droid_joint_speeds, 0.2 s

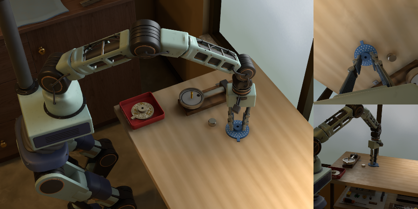R joints 34 53 20 73 -20 57 -78, 599 -232 832, 1 0 -100, -93 38 -1, 31. Torso joints 312. Camera -55 -1313 2273, 21 65 -73, 94 -34 -4

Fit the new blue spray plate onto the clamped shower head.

[0.01, -0.10, 0.01, 0.00, 0.04, 0.09, 0.02, 0.83, 0.000]
